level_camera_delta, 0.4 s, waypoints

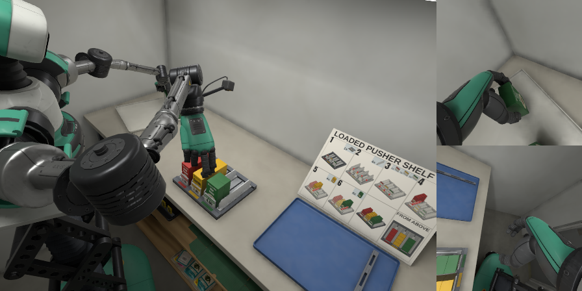R -14 438 508, -2 99 16, 34 16 -93, 51, tips 15 14 124, 24 80 126, 6 80 125, -10 40 66, -22 39 60. L -260 683 1390, 14 98 12, 39 6 -92, 68, tips 15 -5 124, 24 -88 125, 6 -88 126, -10 -40 66, -21 -39 60. Base. Camera 772, 4 60 80, 100 -6 0

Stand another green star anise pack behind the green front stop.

R500500500500500500499t500500500i500501500m500501500r500500500l500500499 L500500500500500500489t500494500i500505500m500505500l500500500 B500500500
